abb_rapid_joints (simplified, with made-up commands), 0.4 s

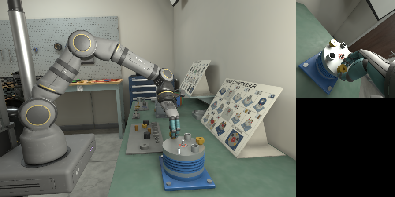R joints -26 30 -14 91 -31 70 115, 504 16 121, 0 0 -100, 6 -100 0, 21, tips 12 21 105, 20 55 105, 6 55 105. Torso joints 486. Base. Camera 407 -560 368, 2 98 -20, 100 -3 -4
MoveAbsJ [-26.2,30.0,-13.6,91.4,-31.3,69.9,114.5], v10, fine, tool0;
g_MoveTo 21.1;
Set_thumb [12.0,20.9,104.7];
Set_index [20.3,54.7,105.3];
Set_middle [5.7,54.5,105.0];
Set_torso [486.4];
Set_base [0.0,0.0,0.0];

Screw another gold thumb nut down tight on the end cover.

MoveAbsJ [-21.6,46.2,-15.9,65.9,-13.7,96.5,137.5], v300, fine, tool0;
g_MoveTo 6.0;
Set_thumb [14.9,31.5,101.7];
Set_index [19.3,51.1,104.1];
Set_middle [5.2,50.6,103.6];
Set_base [-0.1,0.2,0.0];
